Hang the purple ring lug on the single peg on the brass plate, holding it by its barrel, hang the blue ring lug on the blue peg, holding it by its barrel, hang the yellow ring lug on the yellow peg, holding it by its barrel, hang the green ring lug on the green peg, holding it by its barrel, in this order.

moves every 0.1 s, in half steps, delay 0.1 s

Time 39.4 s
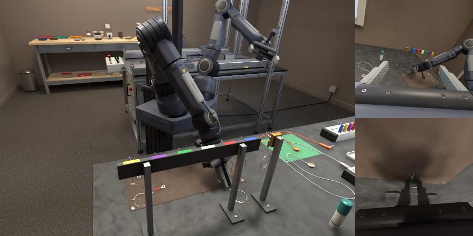C527 R546631382535583456578500563004e483519425 L596544488472507404409468524110e565497590

hold
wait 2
R494482509
R489462516
R477442524503508496500
R465430526508520489500
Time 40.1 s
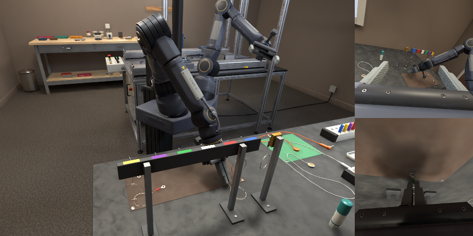C527 R545626384535583456578500563003e481513431 L596544488472507404409468524110e565497590

R455428524514540480500
R452432519520560469500
R453444513523572464500
R454454508523572462500
R457460502523572462500
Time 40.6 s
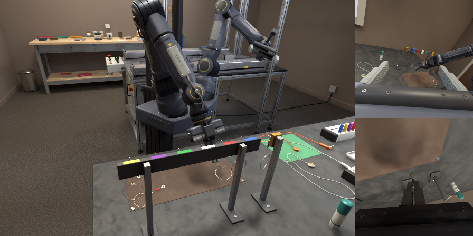C527 R535610388534582453593476526003e475503448 L596544488472507404409468524110e565497590

R459464500522574459500
R460468498522574457500
R462468497522572457500
R460470495522572457500
R465472493520570457500
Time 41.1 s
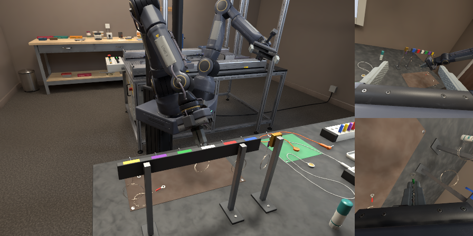C527 R524601388531580448572445459003e471498460 L596544488472507404409468524110e565497590

R463474491519572455500
R465474489519570455500
R464474487519570453500
R466476485517568452500
R466476484517568450500
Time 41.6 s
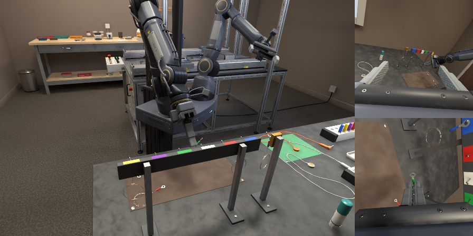C527 R514594385528577443498441420003e469496469 L596544488472507404409468524110e565497590

R467476480517568450500
R468476478517570450500
R466478473516568450500
R467478467516566448500
R471478460514562450500
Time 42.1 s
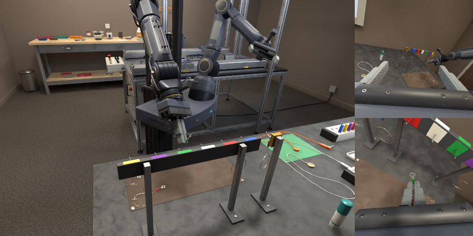C527 R507589379525574438434466433003e469495472 L596544488472507404409468524110e565497590

R475480449512554458500
R481482441508542467500
R492488448505522483500
R500494459
R502498478
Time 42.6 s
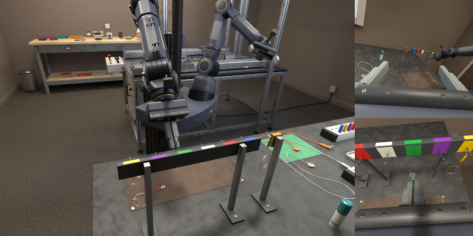C527 R502584365523572435406500466003e470497464 L596544488472507404409468524110e565497590

R500498492498500500500
hold
hold
R500498502
hold
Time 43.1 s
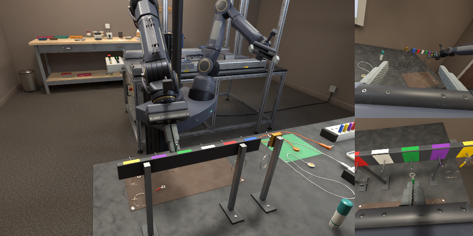C527 R502584363523572434406500466003e470497463 L596544488472507404409468524110e565497590

hold
R501498496
R504498491
R504498489
R504500491
R503502493
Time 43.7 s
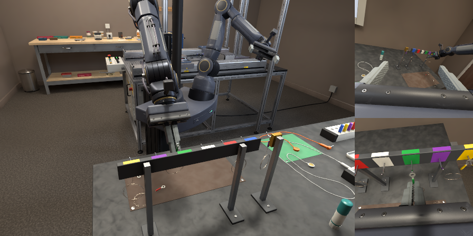C527 R502584361523572434406500466003e470498462 L596544488472507404409468524110e565497590

R503504493
R501504494
R501504494
R501504494
R503502493
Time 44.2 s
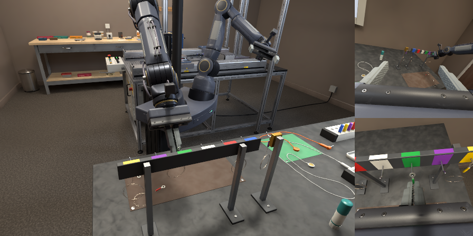C527 R503585359523572435406500466003e471499459 L596544488472507404409468524110e565497590

R503500493
R502500490
R502498490
R501498494
R500498498
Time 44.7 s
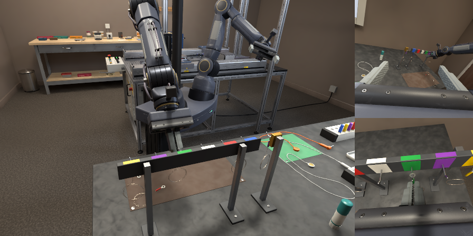C527 R504586356524572435406500466003e471500456 L596544488472507404409468524110e565497590

hold
hold
hold
R500498502500500500517
hold
hold
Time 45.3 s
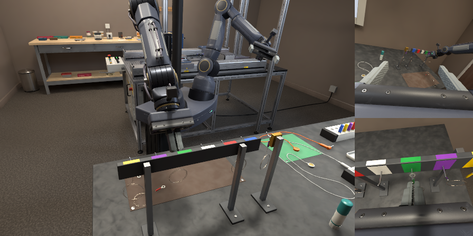C527 R504586355523572435406500466003e471500456 L596544488472507404409468524110e565497590

hold
hold
hold
R496498511500500498540
R491500529500500500540
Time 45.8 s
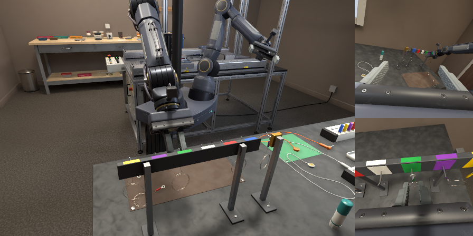C527 R504586356524572435406500466034e471500456 L596544488472507404409468524110e565497590

R480500551500502500536
R472500572502504500500
R466500585504508501500
R465502587504514501500
R470504574506516501500
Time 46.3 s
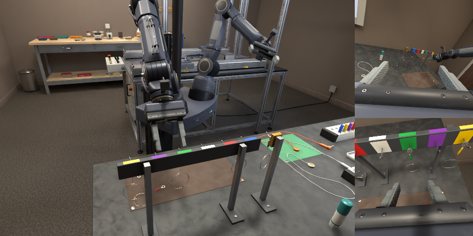C527 R497587374520573435404500472070e470495472 L596544488472507404409468524110e565497590

R478504553506516501500
R486502532504512501500
hold
hold
hold
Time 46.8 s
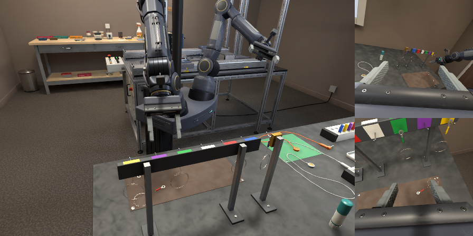C527 R494587381514575435402500480070e475493479 L596544488472507404409468524110e565497590

hold
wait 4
R500500502
hold
hold
hold
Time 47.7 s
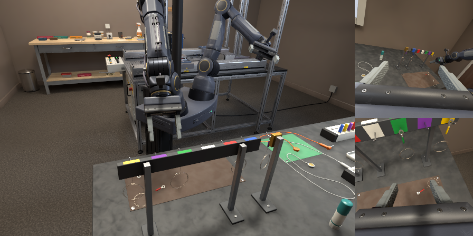C527 R494588381514575435402500480070e475493479 L596544488472507404409468524110e565497590

hold
hold
hold
hold
hold
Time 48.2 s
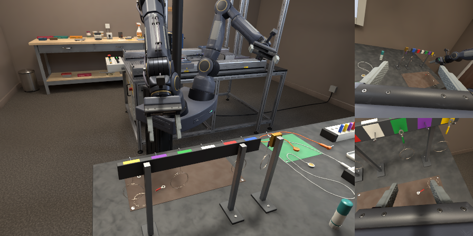C527 R494588381514575435402500480070e475493479 L596544488472507404409468524110e565497590

done
